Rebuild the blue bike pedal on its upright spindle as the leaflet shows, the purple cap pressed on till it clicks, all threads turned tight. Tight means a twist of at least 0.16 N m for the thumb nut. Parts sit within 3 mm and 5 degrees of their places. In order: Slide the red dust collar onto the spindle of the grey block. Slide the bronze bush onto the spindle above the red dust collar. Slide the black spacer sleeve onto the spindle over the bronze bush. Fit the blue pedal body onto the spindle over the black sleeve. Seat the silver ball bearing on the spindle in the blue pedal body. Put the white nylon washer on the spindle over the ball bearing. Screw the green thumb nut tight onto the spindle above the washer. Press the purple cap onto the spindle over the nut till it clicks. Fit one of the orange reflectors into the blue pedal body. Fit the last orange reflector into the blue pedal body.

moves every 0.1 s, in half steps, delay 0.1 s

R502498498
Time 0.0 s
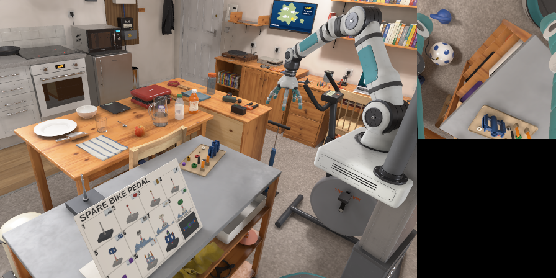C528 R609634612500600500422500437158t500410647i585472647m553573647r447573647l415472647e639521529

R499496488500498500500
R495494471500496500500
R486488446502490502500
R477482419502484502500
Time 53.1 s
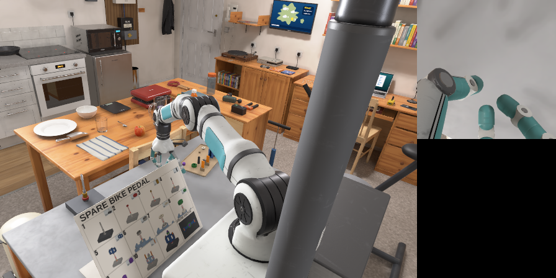C528 R460693534500600500422500437023t500480646i613464629m511516647r489515646l389464631e499587448

R540514523
R517506508502502498500
R506500501
hold
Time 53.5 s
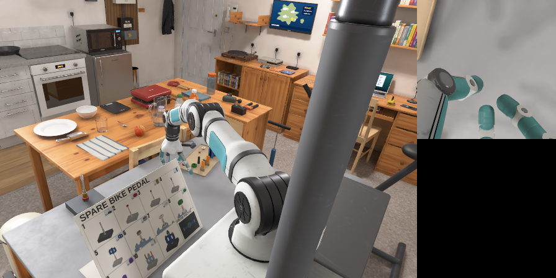C528 R467696538500600500419500441023t500480646i613464629m511516647r489515646l389464631e503593451

hold
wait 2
R498498496
R496498496
R496498496
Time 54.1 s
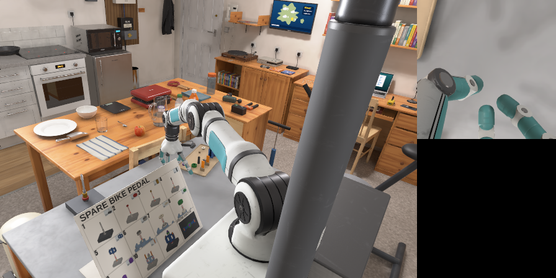C528 R467696538500600500419500441023t500480646i613464629m511516647r489515646l389464631e503593451

hold
hold
hold
B500495500
B499485500
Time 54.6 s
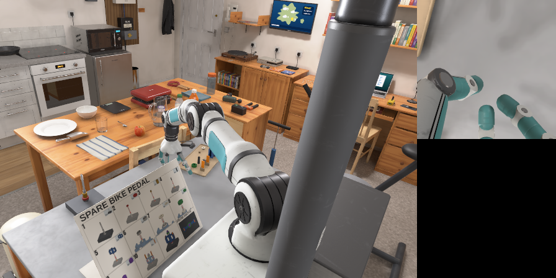C528 R467696538500600500419500441023t500480646i613464629m511516647r489515646l389464631e503593451

B499471500
B499458500
B498448499
B498443499
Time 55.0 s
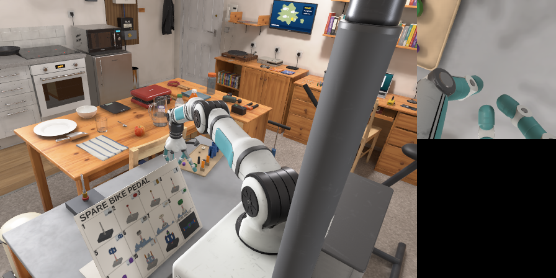C528 R471696544501600501419501441023t500480646i613464629m511516647r489515646l389464631e510593460

B498442499
B498444500
B498449500
B498458500
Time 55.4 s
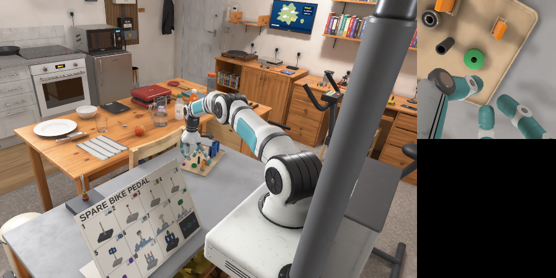C528 R490697566500600500419500441023t500480646i613464629m511516647r489515646l389464631e526593479

B499470499
B499483499
R497494494500500500500
hold
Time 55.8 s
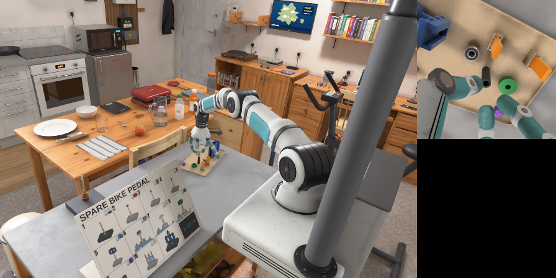C528 R500697577500600500419500441023t500480646i613464629m511516647r489515646l389464631e536593489

hold
hold
R506500501
hold
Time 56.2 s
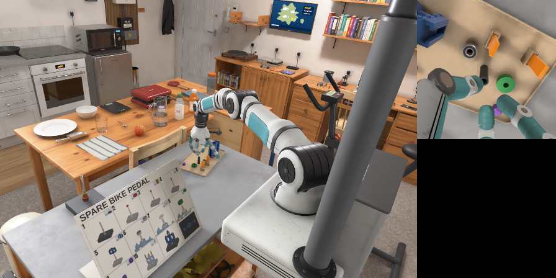C528 R499696576500600500419500441023t500480646i613464629m511516647r489515646l389464631e536593489

hold
hold
R500498498500504500500
R500498498500508500500
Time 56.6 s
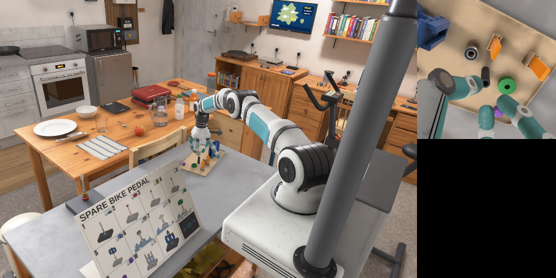C528 R500696576500600500419500441023t500480646i613464629m511516647r489515646l389464631e536593489

R500498498500516500500
R500496498500522500500
R500496498500524500500
R498498498500524500500
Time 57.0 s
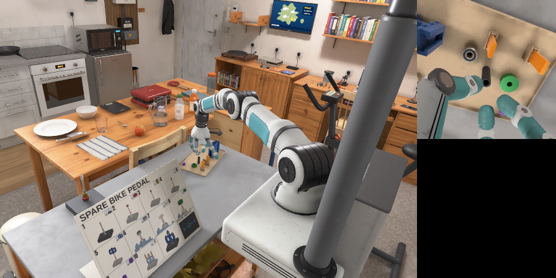C528 R500696576500600500412500452023t500480646i613464629m511516647r489515646l389464631e536594489

R498498498500518500500
R500498498500512500500
hold
hold
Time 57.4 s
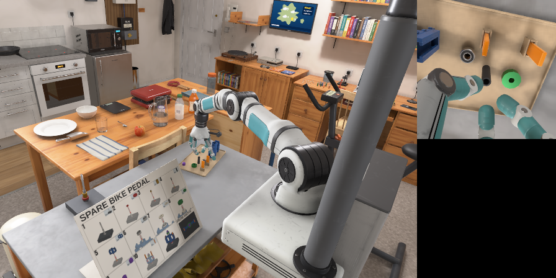C528 R499696576500600499407500463023t500480646i613464629m511516647r489515646l389464631e536595489

hold
R500510496
R500522496
R502532496
R502532498
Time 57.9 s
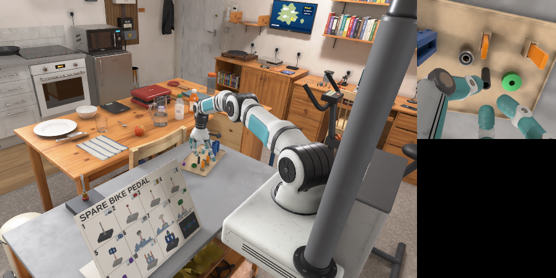C528 R499698576500600499407500463023t500480646i613464629m511516647r489515646l389464631e536597489

R502530498
R500524496
R500512496
hold
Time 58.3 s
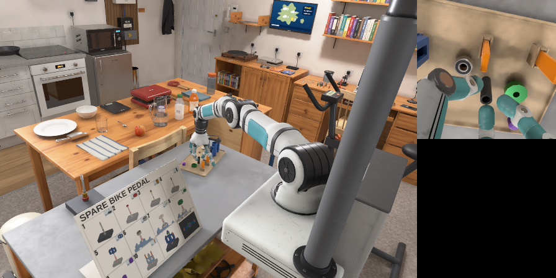C528 R500705576500600499407500463023t500480646i613464629m511516647r489515646l389464631e536603490

hold
Rt500502500m499498500r501499500l498499498
Rt500505500m497496500r503496500
Rm497496500
Rt500505500m497495500r503496500
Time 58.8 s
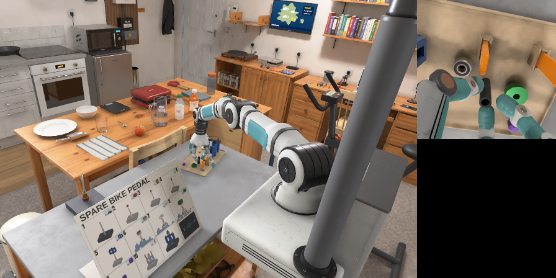C528 R499706576500600499407500463020t500483647i613464629m511514647r490514647l388464630e536603490

Rt500505500m497495500r503496500
Rt500505500m496495500r503496500
Rt500500499m496495500r500499500
Rt500503497i498500501m497497497r502497497
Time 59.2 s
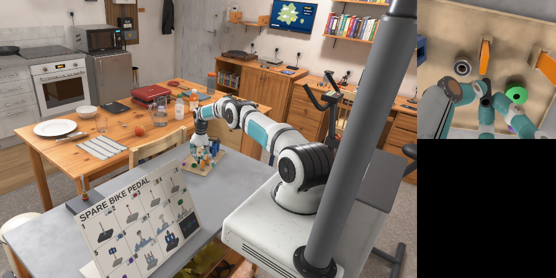C528 R499706576500600499407500463010t500487647i613464629m508510648r492511648l388464630e536603490

Rt500507496i495501504m497496495r504495496l503501502
Rt500507497i494501505m498497496r503497497l505502505
Rt500505498m498498498r502498499l505502504
R502490498i496501504l503501502
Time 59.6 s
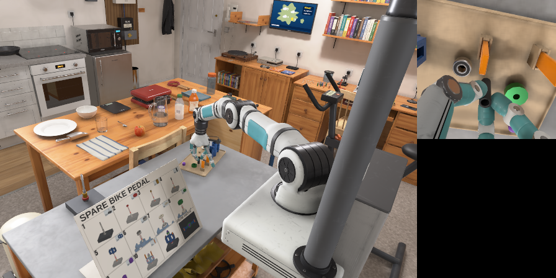C528 R499706576500600499407500463009t500488646i609464632m507509647r493510647l392465633e536603490

R500482498i495502504m498497498r502496498
R500474498i494502505l505501503
R499470494i494502504m498496498l506502504
R484464484502502500500i495502503r503496498l506502504
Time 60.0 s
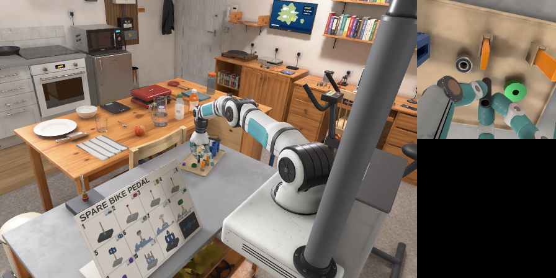C528 R499703576500600499407500463009t500488647i604466637m507510647r492510647l396466636e536601490

R463460472500506500500
R440454457500508500500i498501502l503501502
R426452445500510500500i498501501
R418450440500510500500r503496497
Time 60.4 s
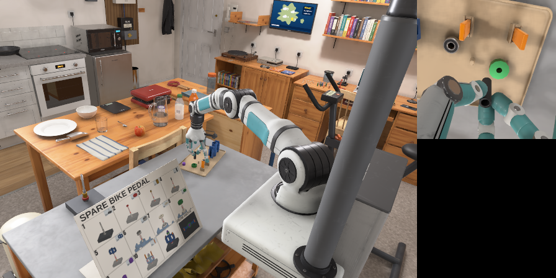C528 R494697573500600500406500466009t500488647i599468640m507509647r492510647l401468640e532590487

R418454438500512500500t500505497i498501501m497496498l502501501
R418456440500512500500i498500501l502501501
R416456440500512500500t500506497l503501502
R416456440498512502500i498501502m497496497
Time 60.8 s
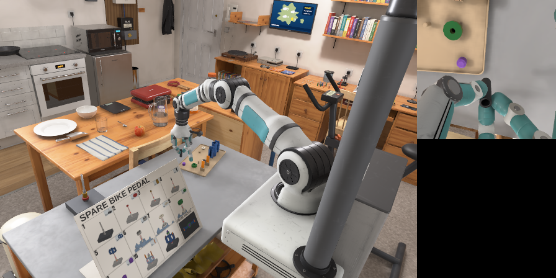C528 R474686559500600501403500475009t500488646i596469641m507509647r493510647l404469641e524580480

R416458440498512502500i498501501
R418460440500512500500
R418458440500514500500
R416458440500514502500
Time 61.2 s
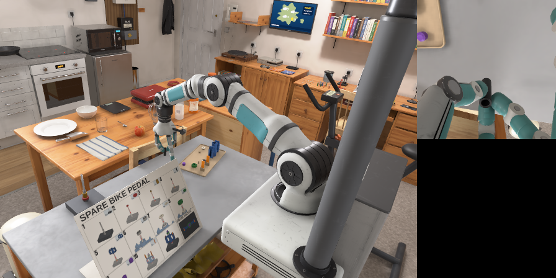C528 R455677546500600500401500484009t500488646i594470643m507509647r493510647l406470643e516575473

R416460440500512502500
R418460440500510500500
R418462440500510500500
R420464443500510500500
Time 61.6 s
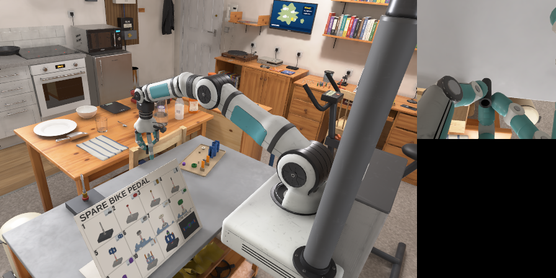C528 R439670535500600500400500492009t500488646i594470643m507509647r493510647l406470643e508575466

R425464447500510502500
R444472459498508502500
R465480472
R485492486500502500500
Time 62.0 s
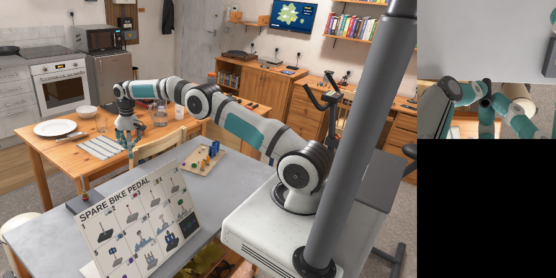C528 R421662522500600500400500501009t500488646i594470643m507509647r493510647l406470643e501582460

R498496496
hold
hold
hold
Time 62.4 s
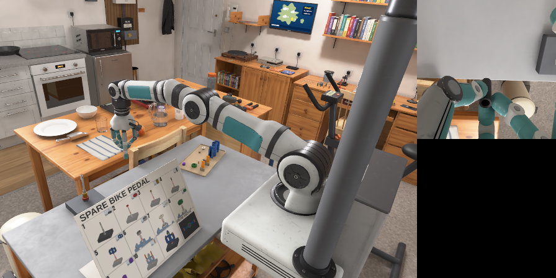C528 R418661520500600500400500502009t500488646i594470643m507509647r493510647l406470643e500585460

hold
R508498501
hold
hold
hold
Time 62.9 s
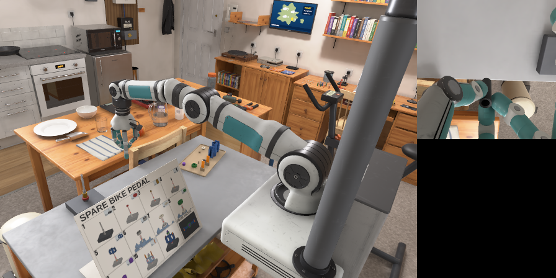C528 R419661521500600500400500501009t500488646i594470643m507509647r493510647l406470643e500584460

B500502500
B501511500
R504498498 B502525500
B503540500
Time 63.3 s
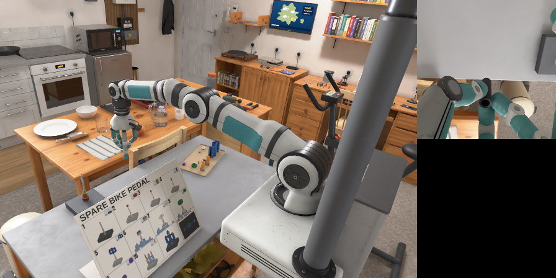C528 R418661519500600500400500502009t500488646i594470643m507509647r493510647l406470643e499584458

B503551500
B503558500
B504560500
B504558499
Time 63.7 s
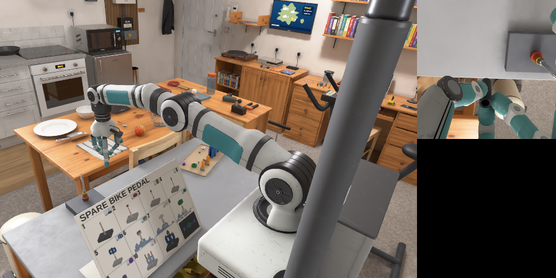C528 R404661504500600500400500501009t500488646i594470643m507509647r493510647l406470643e485584443

B504553499
B503544500
B502533501
B501518500
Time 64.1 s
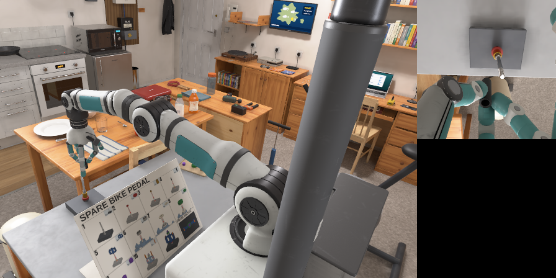C528 R388661487500600500400500502009t500488646i594470643m507509647r493510647l406470643e470584427

Rm497497498r502495497l501500500
hold
hold
hold
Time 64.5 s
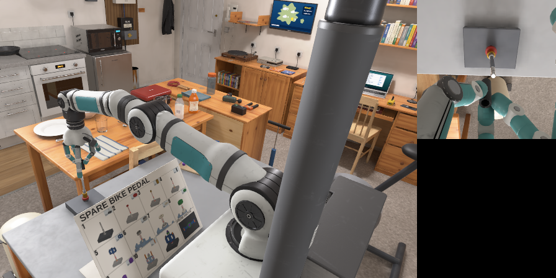C528 R386661485500600500400500502009t500488646i594470643m507510647r492510646l407470643e467584424

hold
hold
hold
hold
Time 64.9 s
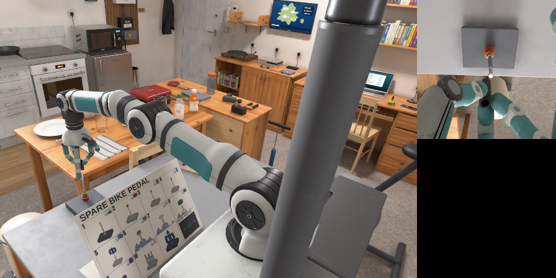C528 R385661484500600500400500502009t500488646i594470643m507510647r492510646l407470643e467584423

hold
R504498498 B499504500
B497510500
B497512500
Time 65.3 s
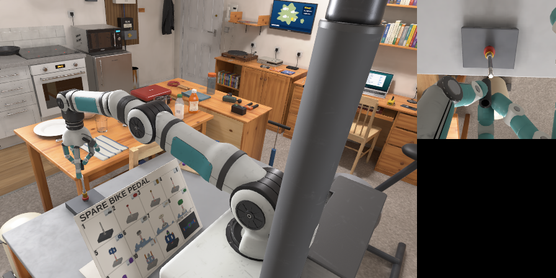C528 R385661484500600500400500502009t500488646i594470643m507510647r492510646l407470643e466584423

hold
hold
Rt499506497m498496498r504496498
hold
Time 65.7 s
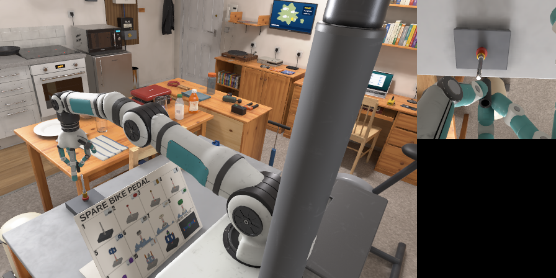C528 R383661480500600501400500501009t500488646i594470643m507510647r492510646l407470643e465584420

hold
hold
hold
hold
